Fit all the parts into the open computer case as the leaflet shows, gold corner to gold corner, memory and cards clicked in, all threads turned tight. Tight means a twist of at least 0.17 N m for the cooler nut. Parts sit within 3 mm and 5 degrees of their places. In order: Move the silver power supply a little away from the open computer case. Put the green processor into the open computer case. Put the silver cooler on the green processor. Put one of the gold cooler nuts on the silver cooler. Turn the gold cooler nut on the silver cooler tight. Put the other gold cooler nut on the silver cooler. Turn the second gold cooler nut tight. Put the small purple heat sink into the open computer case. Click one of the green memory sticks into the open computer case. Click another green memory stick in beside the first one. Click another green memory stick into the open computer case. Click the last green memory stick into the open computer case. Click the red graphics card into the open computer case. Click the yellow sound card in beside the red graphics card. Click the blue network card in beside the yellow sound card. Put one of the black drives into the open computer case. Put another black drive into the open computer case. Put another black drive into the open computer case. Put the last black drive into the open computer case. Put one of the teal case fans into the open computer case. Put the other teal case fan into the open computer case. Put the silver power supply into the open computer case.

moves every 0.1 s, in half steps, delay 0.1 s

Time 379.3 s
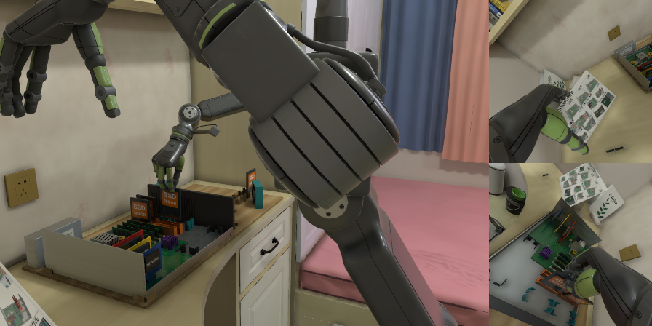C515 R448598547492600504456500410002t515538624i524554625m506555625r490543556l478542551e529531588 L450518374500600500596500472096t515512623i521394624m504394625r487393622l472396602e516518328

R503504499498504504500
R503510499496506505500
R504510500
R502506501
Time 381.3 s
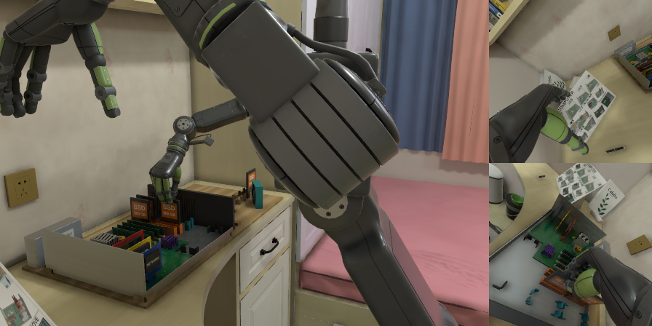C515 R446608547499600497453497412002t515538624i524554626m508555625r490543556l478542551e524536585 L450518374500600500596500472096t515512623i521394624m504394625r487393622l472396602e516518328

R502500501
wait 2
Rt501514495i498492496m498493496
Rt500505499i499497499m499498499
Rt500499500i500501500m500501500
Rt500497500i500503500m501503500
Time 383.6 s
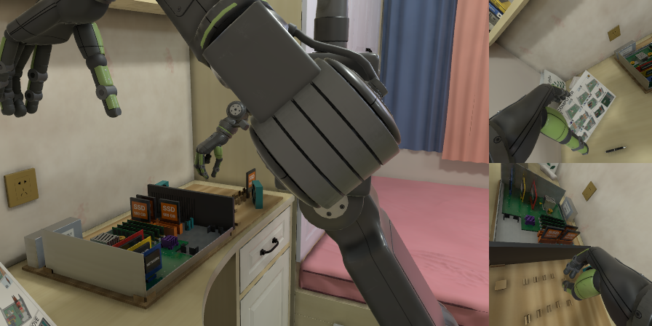C515 R475599587499600499406498465010t515534624i524560626m507560625r490540566l479539559e564525591 L451518374500600500596500472096t515512623i521394624m504394625r487393622l472396602e516518328

R573504601501552498500
R573504601501552498500
R570506598501550498500e546490486
R567506594501548498500e537496486 Le500496500
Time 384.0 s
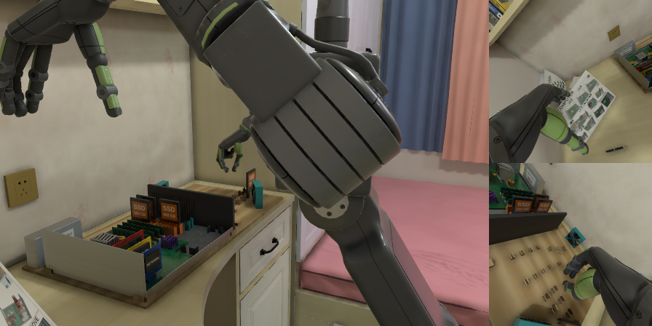C515 R491600609500600499400500505010t515534624i524560626m507560625r490540566l479539559e578521588 L451517374500600500596500472096t515512623i521394624m504394625r487393622l472396602e516518328

R565504589500546500500
R556504576500540500500
R543506559501532498500
R526506540501522498500
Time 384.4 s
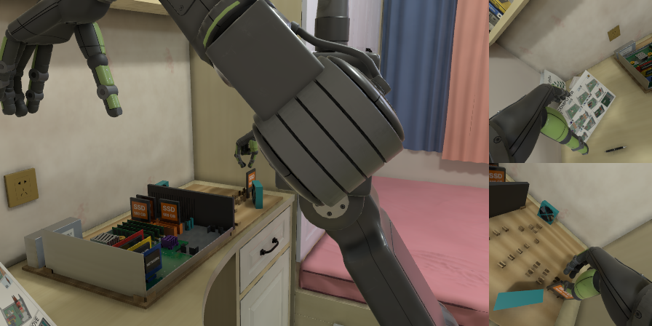C515 R504601627499600499407500537010t515534624i524560626m507560625r490540566l479539559e584520585 L451517374500600500596500472096t515512623i521394624m504394625r487393622l472396602e516518328

R516506523501512498500
R507504510
R501500503500502500500
hold
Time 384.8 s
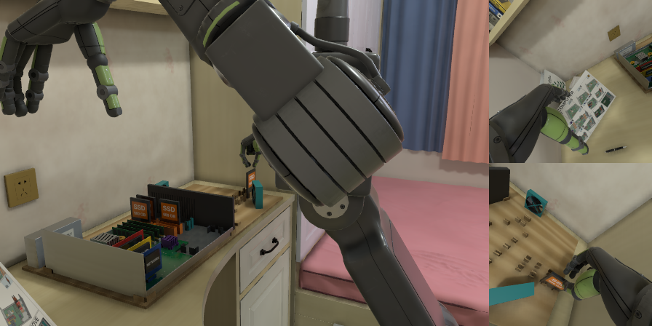C515 R507603632500600499411500545010t515534624i524560626m507560625r490540566l479539559e584520585 L451517374500600500596500472096t515512623i521394624m504394625r487393622l472396602e516518328

hold
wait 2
R497500497
hold
R496500498
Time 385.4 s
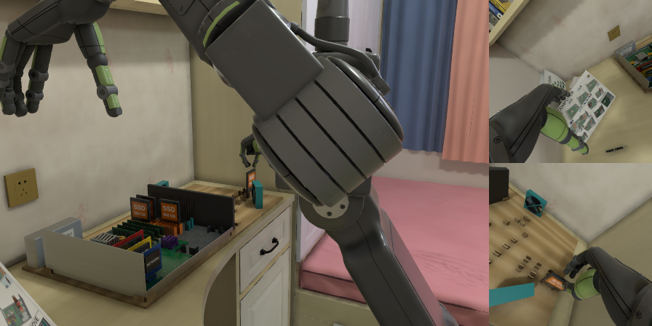C515 R507603632500600499411500545010t515534624i524560626m507560625r490540566l479539559e584520585 L451517374500600500596500472096t515512623i521394624m504394625r487393622l472396602e516518328

hold
hold
hold
R501514498t500497500i500502500m500502500
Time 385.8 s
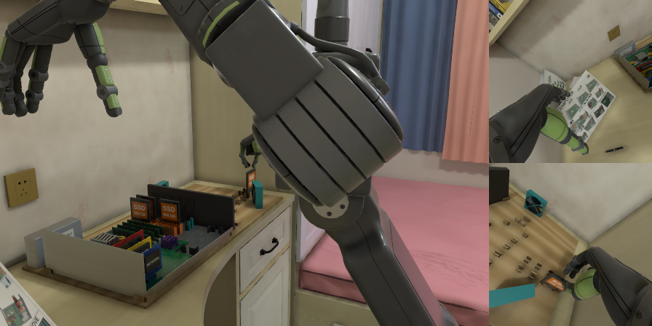C515 R507603632500600499411500545010t515534624i524560626m507560625r490540566l479539559e584520586 L451517374500600500596500472096t515512623i521394624m504394625r487393622l472396602e516518328

R500530500501500498500
R500528500
R500518500
hold
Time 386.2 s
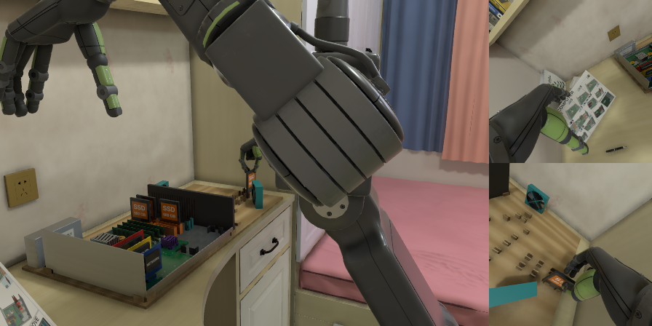C515 R507609632501600499411501545015t515532624i524562626m507562625r490540566l479539559e582521587 L451517374500600500596500472096t515512623i521394624m504394625r487393622l472396602e516518328

hold
R500498500
hold
hold
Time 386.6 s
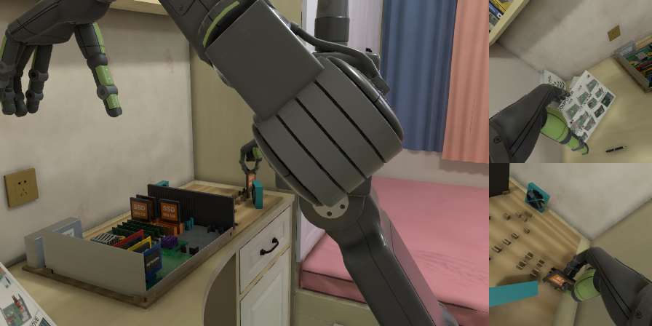C515 R507609632501600499411501545015t515531624i524562626m507562625r490540566l479539559e581521587 L451517374500600500596500472096t515512623i521394624m504394625r487393622l472396602e516518328

Rt500505500i500494500m500495500
hold
Ri500494500m500495500
Rt500504500i500494500m500495500
Rt500504500i500494500m500495500
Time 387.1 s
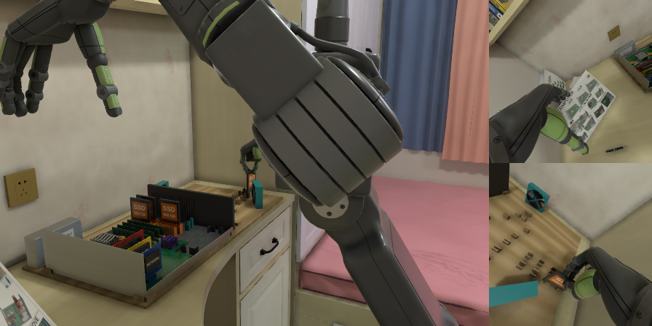C515 R507609632501600499411501545006t515536624i524556626m507557625r490540566l479539559e581521587 L451517374500600500596500472096t515512623i521394624m504394625r487393622l472396602e516518328

Rt500501500i499498499m499499500
Rt501508497i498495498m499497498r500500499l500500499
Rt502516494i497493496m499494496r500500497l500500497
Rt502521491i498490495m499491495
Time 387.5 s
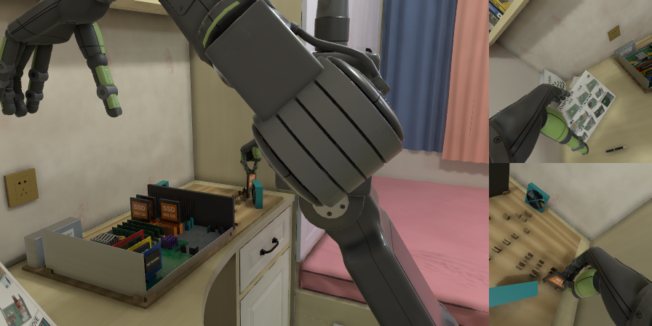C515 R507609632501600499411501545004t515536624i524554626m506555625r490540565l479539559e581521587 L451517374500600500596500472096t515512623i521394624m504394625r487393622l472396602e516518328

R498496499t502520492r500500497
R498492499i498489496r500500497l501501498
R501476498t502519493l501501498
R499458497500498500500r500500497l501501498
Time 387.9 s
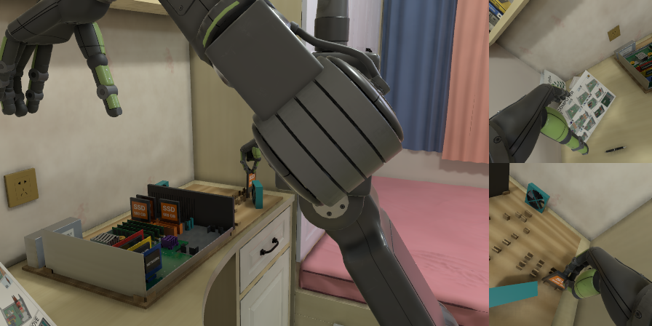C515 R507609632501600499411501545002t515537624i525554625m506554625r490540562l479540556e581521587 L451517374500600500596500472096t515512623i521394624m504394625r487393622l472396602e516518328

R492448488500494500500r500500497l500500498
R482446472502488501500
R461450441503472499500r500501498l500500498
R441454412503458499500
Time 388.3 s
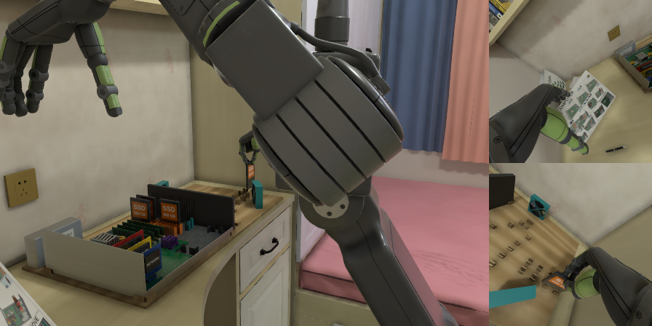C515 R504597628500600500407500538002t515537624i524553626m505554625r491540559l479540553e586519585 L451517374500600500596500472096t515512623i521394624m504394625r487393622l472396602e516518328

R430456398503450499500
R427456394503448499500r499501499l500501499
R427456394503448499500
R429456395503450499500
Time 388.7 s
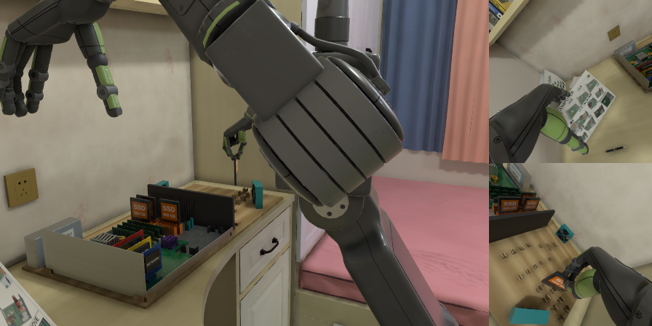C515 R491589608501600503400500506002t515537624i524553626m505554625r490541558l479541552e583519586 L451517374500600500596500472096t515512623i521394624m504394625r487393622l472396602e516518328

R429456395502450501500r500501499l500501499
R431456396502450501500
R429456395504448502500
R429462395503448503500
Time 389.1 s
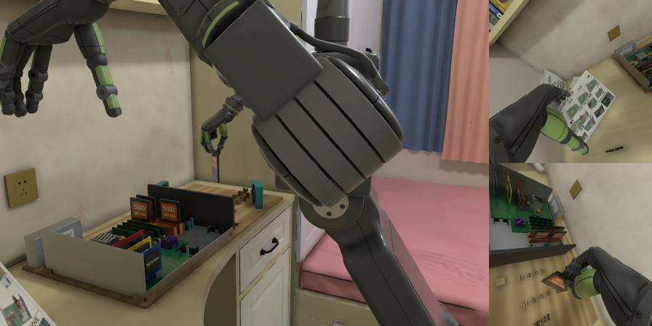C515 R475579585499600505406501467002t515537624i524553626m505554625r490542556l478542551e572522590 L451517374500600500596500472096t515512623i521394624m504394625r487393622l472396602e516518328

R428472393501448503500e403508511
R428484393502448501500e391504503 Le497504501
R428500393501448503500e388510495
R431520396501450503500e384518485
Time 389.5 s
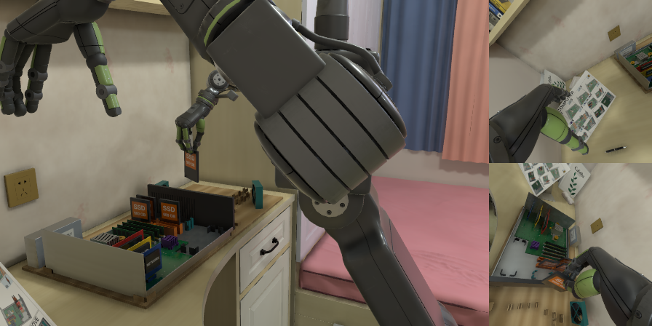C515 R459573562495600506426501433002t515537624i524553626m505554625r490542556l478542551e550524592 L451517374500600500596500472096t515512623i521394624m504394625r487393622l472396602e517518328

R441550412501456503500e400526479
R456580432501466503500e425536477
R478586461501482503500e455536482
R495578487499494502500e483532490
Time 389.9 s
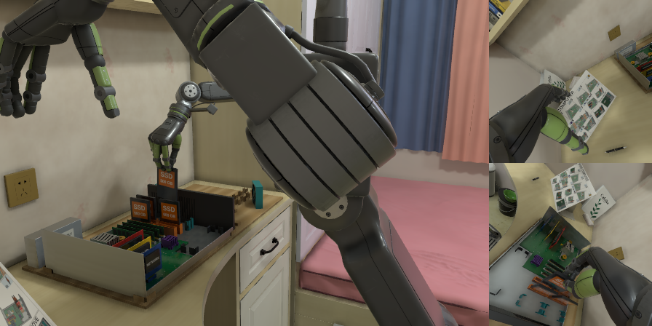C515 R445584542492600505453501412002t515537624i524553626m505554625r490542556l478542551e528530588 L450518374500600500596500472096t515512623i521394624m504394625r487393622l472396602e516518328

R502558501e494522495
R503534503e499514497
R502514501
hold
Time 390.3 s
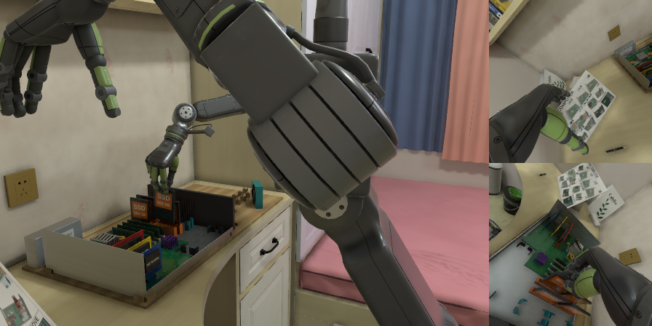C515 R444597540492600504455500411002t515537624i524553626m505554625r490542556l478542551e525535586 L451518374500600500596500472096t515512623i521394624m504394625r487393622l472396602e516518328

R502498501i497489496r500501499
hold
hold
hold
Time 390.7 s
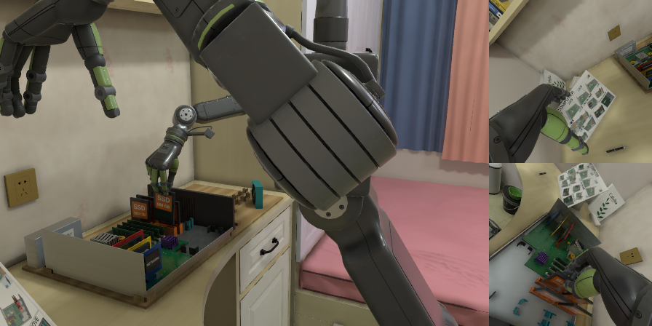C515 R444598540491600504455500411002t515537624i524553626m505554625r490543556l478542551e525536586 L450518374500600500596500472096t515512623i521394624m504394625r487393622l472396602e516518328

R504498502
R505496502
R505496502
hold
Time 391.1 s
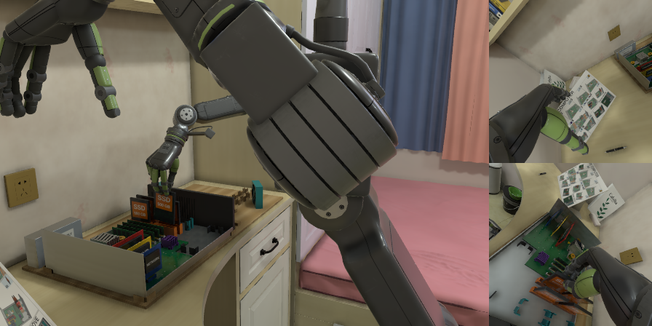C515 R445598540491600504455500411002t515537624i524553626m505554625r490543555l478542551e526536586 L450518374500600500596500472096t515512623i521394624m504394625r487393622l472396602e516518328

hold
R501504498497502501500
R500510496497504503500i496489495
R501510498
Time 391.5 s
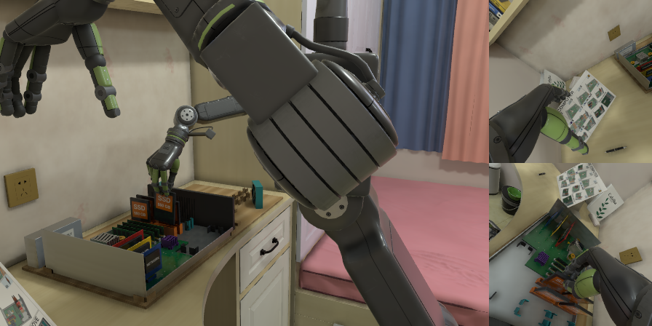C515 R445599540491600503454498411002t514537624i524553626m505554625r490543555l478542551e526536586 L450518374500600500596500472096t515512623i521394624m504394625r487393622l472396602e516518328

R502508501
R502506501
R503506499
R504504500499500497500
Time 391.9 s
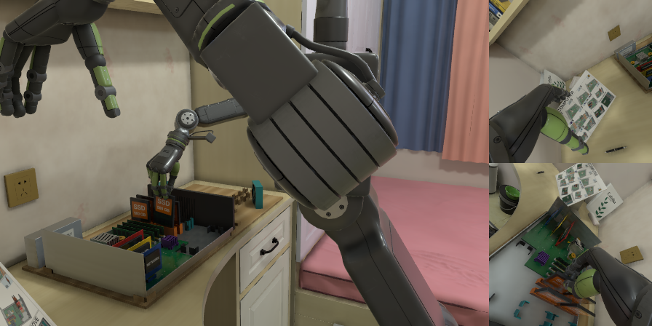C515 R444601540490599503453498412002t514537624i522553626m505554625r490543555l478542551e526537586 L450518374500600500596500472096t515512623i521394624m504394625r487393622l472396602e516518328

R502500501497500497500
R497498503496500494500
R494500504495500491500
R493502506496500489500
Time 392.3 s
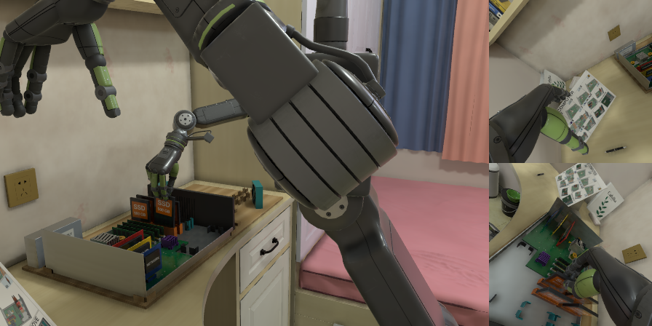C515 R444602540495600501453498412002t514537624i522553626m505554625r490543555l478542551e525538585 L450518374500600500596500472096t515512623i521394624m504394625r487393622l472396602e516518328

R493504506495500491500
hold
R500500500499500497500
R502498501
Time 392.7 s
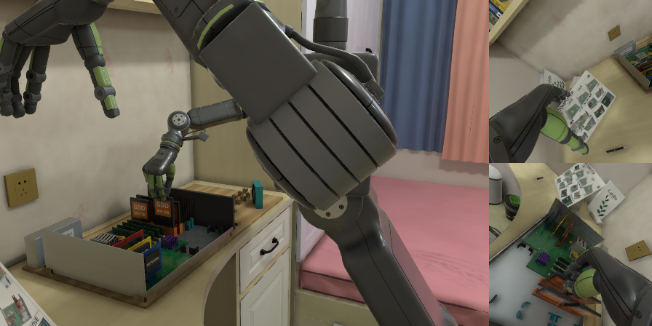C515 R443603541500600498453498412002t514537624i522553626m505554625r490543555l478542551e522539584 L450518374500600500596500472096t515512623i521394624m504394625r487393622l472396602e516518328

hold
hold
hold
hold
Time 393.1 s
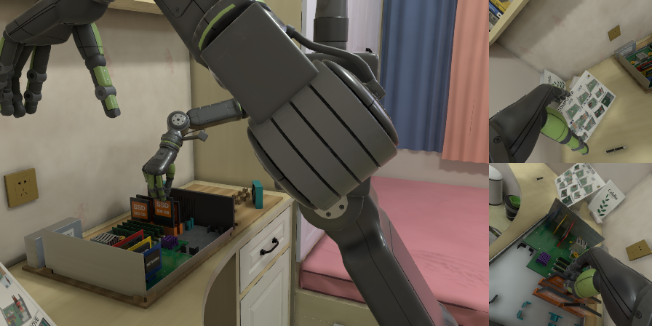C515 R443603541500600498453499412002t514537624i522553626m505554625r490543555l478542551e521539584 L450518374500600500596500472096t515512623i521394624m504394625r487393622l472396602e516518328

R503512499
R503526499
R502526501
R502518501
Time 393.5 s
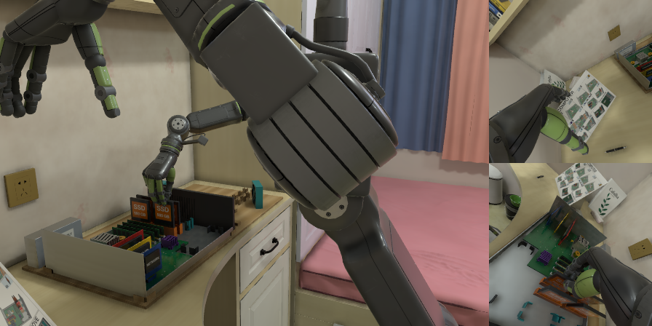C515 R443607541501600498453498412002t514537624i522553626m505554625r490543555l478542551e521540583 L450518374500600500596500472096t515512623i521394624m504394625r487393622l472396602e516518328

Rt502519492i499489495m500492496
R504500502
hold
hold
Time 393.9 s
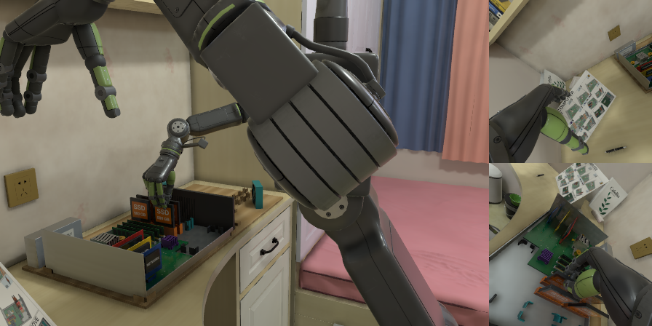C515 R443608541500600498453498412002t514537624i524553625m506554625r490543555l478542551e521542583 L450518374500600500596500472096t515512623i521394624m504394625r487393622l472396602e516518328

Rt501514495i498492497m500494497
Rt500505499i499497499m500498499
Rt500499500i500501500m500501500
Rt500497500i500503500m500503500
Ri500503500
hold
R502496501t501500500i500504500m500502500r500499501l500499501
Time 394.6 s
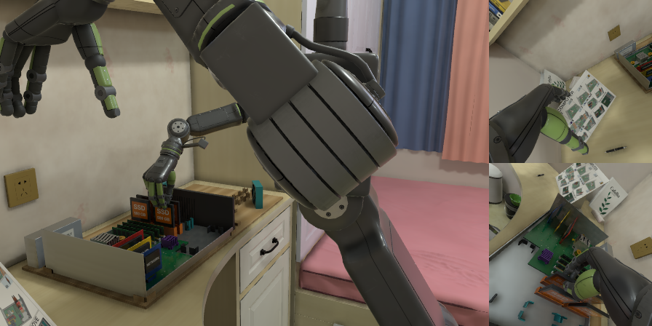C515 R443608541500600498453499412007t514534624i524556626m506557625r490543555l478542551e521542583 L450518374500600500596500472096t515512623i521394624m504394625r487393622l472396602e516518328

R502482501i500503500m500502500r500499502
R502470501r500499505l501498505
R502470501r500499504l500499503
R502478501r500499507l501498506
